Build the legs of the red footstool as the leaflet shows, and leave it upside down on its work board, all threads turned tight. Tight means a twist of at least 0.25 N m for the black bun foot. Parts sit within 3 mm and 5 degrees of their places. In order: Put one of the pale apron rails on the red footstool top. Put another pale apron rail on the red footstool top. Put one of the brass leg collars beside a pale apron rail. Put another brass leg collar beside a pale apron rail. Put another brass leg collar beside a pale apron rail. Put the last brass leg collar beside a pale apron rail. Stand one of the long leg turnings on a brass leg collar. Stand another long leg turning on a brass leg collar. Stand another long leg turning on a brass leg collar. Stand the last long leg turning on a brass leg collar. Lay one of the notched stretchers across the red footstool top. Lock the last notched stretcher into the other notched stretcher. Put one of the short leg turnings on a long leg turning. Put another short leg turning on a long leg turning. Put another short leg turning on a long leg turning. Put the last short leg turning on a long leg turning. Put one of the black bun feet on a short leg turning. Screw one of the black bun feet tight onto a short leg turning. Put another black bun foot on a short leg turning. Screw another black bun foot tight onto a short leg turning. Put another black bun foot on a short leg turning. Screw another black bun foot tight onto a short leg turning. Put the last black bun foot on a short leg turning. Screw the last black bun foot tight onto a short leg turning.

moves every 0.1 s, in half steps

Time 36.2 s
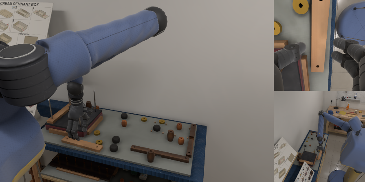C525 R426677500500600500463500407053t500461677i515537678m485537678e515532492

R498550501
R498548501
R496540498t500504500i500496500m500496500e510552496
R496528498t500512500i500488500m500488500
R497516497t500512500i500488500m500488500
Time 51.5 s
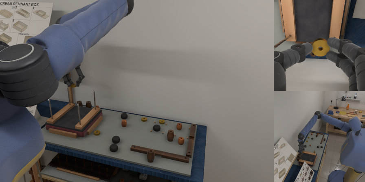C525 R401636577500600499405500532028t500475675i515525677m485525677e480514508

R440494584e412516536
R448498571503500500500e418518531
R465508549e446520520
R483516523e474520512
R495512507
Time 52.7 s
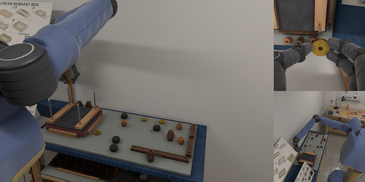C525 R391638592499600500405499532028t500475675i515525677m485525677e462518515

hold
hold
R496498495
R495498491
R494498490
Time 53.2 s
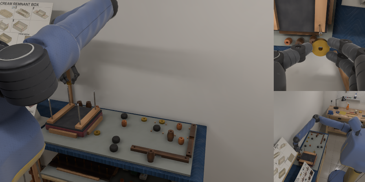C525 R391638591499600500405499532028t500475675i515525677m485525677e462518515

R495498488500500497500
R495500488
R492500488
R492500488499500498500
R495498488499500496500
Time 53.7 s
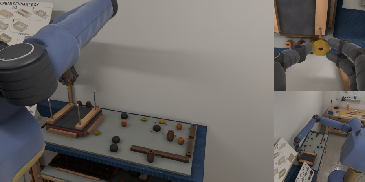C525 R390639588501600500405501532028t500475675i515525677m485525677e462518515

R495498488
R492498488
R494500490499500498500
R494502490
R495504491
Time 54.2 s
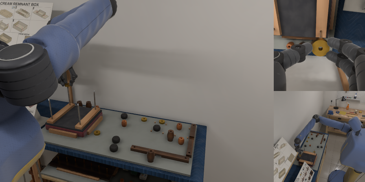C525 R389640585503600499405503532028t500475675i515525677m485525677e461518515

R498506494
R497506497
R496508498
R496508498502500499500
R496508498
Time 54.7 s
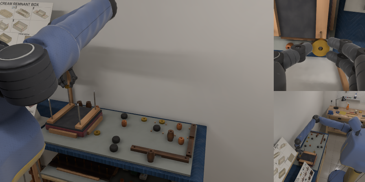C525 R389642585503600500405503532028t500475675i515525677m485525677e461520515

R496506498
R496506498
R497504497
R497502497
hold
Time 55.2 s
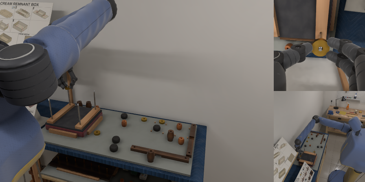C525 R389644585503600500405503532028t500475675i515525677m485525677e461521516

hold
hold
R499508498501500504500
R500522497502500509500
R502540496e513530502
R500554497
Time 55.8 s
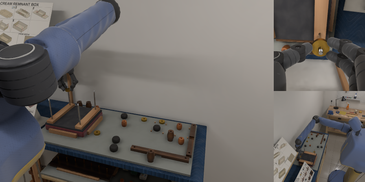C525 R389650585499600501405499532028t500475675i515525677m485525677e465525516

R496566498i500494499m500490497
R496568498
R497564497
R500554497e492536507
R500540497
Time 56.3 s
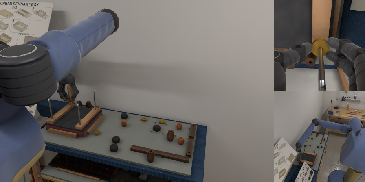C525 R389668585499600501405499532028t500475675i515525678m485525677e463536518

R497524497t500507498i500495499m500493498
R497512497t500502499i500498499m500498499
Rt500499500i500501500m500501500
R497498497t500498500i500502500m500502500
Rt500497500i500503500m500503500
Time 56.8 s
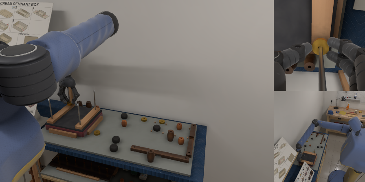C525 R389672585499600501405499532030t500474676i515526678m485527677e463539518

Rt500494500i500506500m500505500
hold
R497498500t500496501
R497496500i500502501m500502501
R499480498
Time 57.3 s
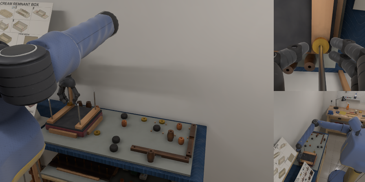C525 R389671585499600501405499532042t500467676i515531678m485532678e462539518

R497460497t500499500i500501500m500501500
R497432497
R497410500e503448492
R499394498500498500500e505434488
R503388495500496500500e508432485
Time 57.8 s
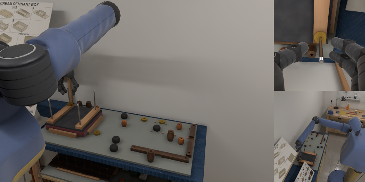C525 R389652585499600502405499531044t500466676i515532678m485532678e465526516

R512388484499488498500e519430479
R526396469499476498500e532432472
R545418448497460500500e552434463
R560438432497448500500e567440455
R569464424497442500500e574452451
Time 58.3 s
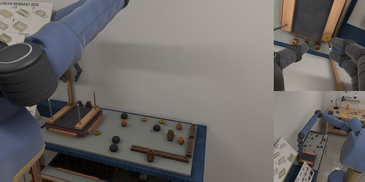C525 R399627574499600502400499503044t500466676i515532678m485532678e478505506

R572484419497438500500e576462450
R574496417499436498500e575470449
R572498419499436498500e575474446
R573500416497436500500e573478444
R571498417497436500500e571478441
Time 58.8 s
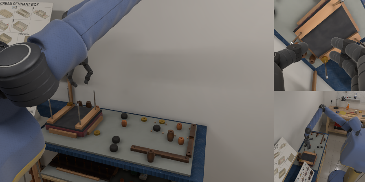C525 R420625552499600502417500445044t500466676i515532678m485532678e500495490

R574506417499436498500e568484441
R571516420499438498500e565492444
R565540425497444500500
R556564436497452500500
R539586456499464498500
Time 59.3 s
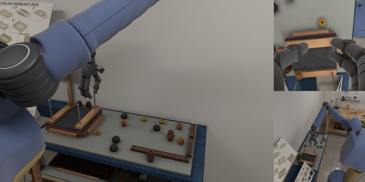C525 R439634531499600501459500409044t500466676i515532678m485532678e517496476

R522600473499478498500e519560516
R508610485499490498500e505568530
R500608494e500576534
R497600497e502574530
R498588494
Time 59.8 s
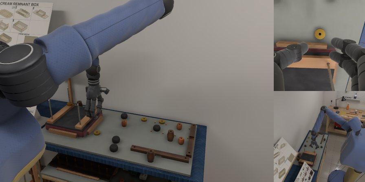C525 R443664528500600499468499405044t500466676i515532678m485532678e518514484

R497564497503500500500e510568512
R497540497e523568499
R497518497e517544496
Re510520496
hold
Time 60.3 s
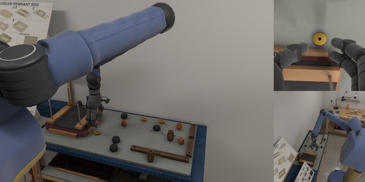C525 R443675527500600500468500405044t500466676i515532678m485532678e521527485

hold
R497498500
hold
hold
R498496501
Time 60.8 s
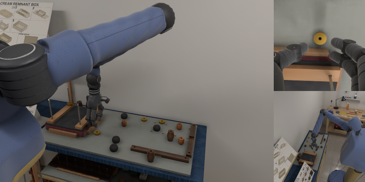C525 R443675528500600501468500405044t500466676i515532678m485532678e521527485

hold
hold
hold
R496512498e509530498
R496528498e517558496
R499544498e514560498
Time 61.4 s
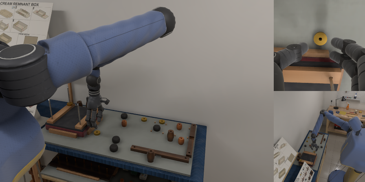C525 R443678528500600501468500405044t500466676i515532678m485532678e523533485

R499550498
R496548498
R496540498
R497528497
R499518498
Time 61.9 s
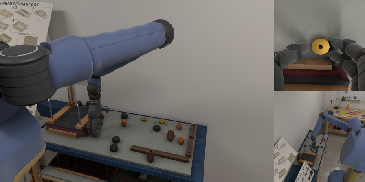C525 R443690528500600500468500405044t500466676i515532678m485532678e522543487

hold
hold
R496500498
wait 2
Rt500508500i500492500m500492500
Rt500511500i500489500m500489500
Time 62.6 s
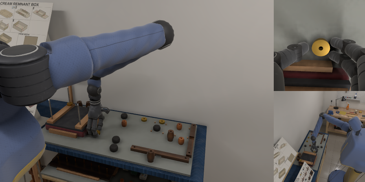C525 R443691528500600501468500405038t500469676i515530678m485529678e522544487

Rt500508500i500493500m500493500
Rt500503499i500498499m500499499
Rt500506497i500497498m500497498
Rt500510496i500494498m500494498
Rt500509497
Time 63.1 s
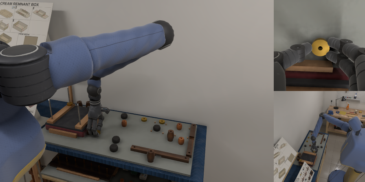C525 R443691528500600501468501405029t500474675i515525677m485525677e522544487

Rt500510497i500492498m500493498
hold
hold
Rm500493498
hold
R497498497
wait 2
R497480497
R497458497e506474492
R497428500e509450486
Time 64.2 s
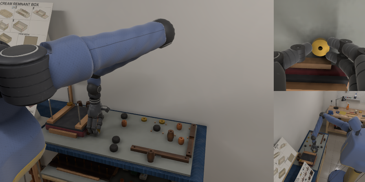C525 R443687527500600501468501405028t500474676i515525677m485525677e523541486

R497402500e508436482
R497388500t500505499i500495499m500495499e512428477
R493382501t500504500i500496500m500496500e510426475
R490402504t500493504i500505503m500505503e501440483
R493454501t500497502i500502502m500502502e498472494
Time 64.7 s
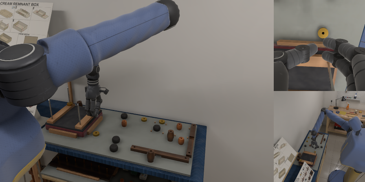C525 R442659528500600501468501405011t500484674i515517676m485517676e524522481

Rt500494503i500503502m500503502
R497500500
R497502497t500491501i500507501m500507501
R498514494t500487500i500512500m500512500
R498534491i500511500
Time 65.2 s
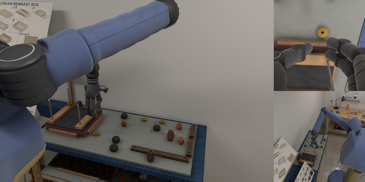C525 R442660527500600501468500405031t500472677i515526678m485526678e524522481

R496554490
R496562490
R498550491e499536508
R498532491
R496512495
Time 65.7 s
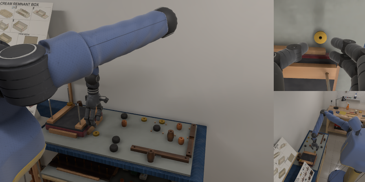C525 R442674526500600500468500405044t500466676i515532678m485532678e524531484

R497502497
hold
hold
R499512498
R499526498
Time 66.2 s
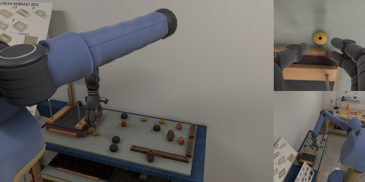C525 R442676525500600501468500405044t500466676i515532678m485532678e524533484

R499542498
R500550500
R499550498e497536508
R497542497e494528508
R497528497
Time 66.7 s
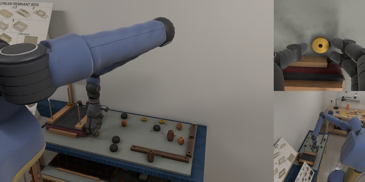C525 R442689525500600500468500405044t500466676i515532678m485532678e522541487

R497516497
R497504500
hold
hold
R499500498t500508500i500492500m500492500
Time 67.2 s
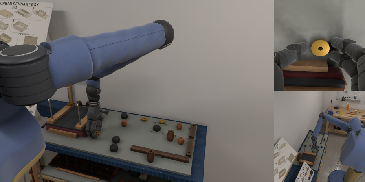C525 R442691525500600500468500405044t500466676i515532678m485532678e522543487

Rt500512500i500488500m500488500
Rt500501500i500499500m500499500
R497502500t500503499i500495499m500498499
Rt500507497i500495498m500494498
Rt500511497i500491498m500492498
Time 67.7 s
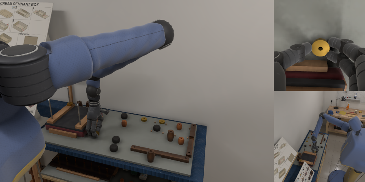C525 R442691525500600500468500405030t500474676i515526677m485526678e522543487

Rt500509497
Rt500510497i500492498m500490497
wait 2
R499480498
R499458498
R497428500
